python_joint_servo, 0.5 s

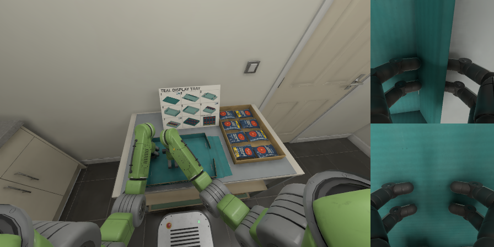R joints -33 -3 41 67 130 135 -18, 439 34 10, 0 1 -100, -100 -1 0, 48, tips 18 -32 131, 18 32 130, -18 32 131, -18 -31 130. L joints -7 -9 45 73 115 142 40, 475 190 23, 0 16 -99, -3 99 16, 26, tips 19 18 130, 18 -23 130, -18 -23 129, -18 17 130. Torso joints 750. Base. Camera 104 -9 744, 65 -6 -76, -9 -100 0
right.servo_j([-0.569, -0.044, 0.721, 1.175, 2.275, 2.349, -0.310])
right.gripper.move(0.048)
right.move_thumb(0.018, -0.032, 0.131)
right.move_index(0.018, 0.032, 0.130)
right.move_middle(-0.018, 0.032, 0.131)
right.move_ring(-0.018, -0.031, 0.130)
left.servo_j([-0.118, -0.163, 0.788, 1.276, 2.005, 2.476, 0.695])
left.gripper.move(0.026)
left.move_thumb(0.019, 0.018, 0.130)
left.move_index(0.018, -0.023, 0.130)
left.move_middle(-0.018, -0.023, 0.129)
left.move_ring(-0.018, 0.017, 0.130)
torso.move(0.750)
base.move(0.000, 0.000, 0.000)

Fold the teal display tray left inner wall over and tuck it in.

right.servo_j([-0.572, -0.038, 0.680, 1.176, 2.303, 2.297, -0.275])
right.gripper.move(0.054)
right.move_thumb(0.018, -0.035, 0.132)
right.move_index(0.018, 0.035, 0.134)
right.move_middle(-0.018, 0.035, 0.134)
right.move_ring(-0.018, -0.037, 0.132)
left.servo_j([-0.116, -0.158, 0.782, 1.273, 2.002, 2.469, 0.698])
left.gripper.move(0.000)
left.move_thumb(0.019, 0.004, 0.122)
left.move_index(0.018, 0.001, 0.118)
left.move_middle(-0.018, 0.001, 0.117)
left.move_ring(-0.018, -0.009, 0.113)
torso.move(0.749)
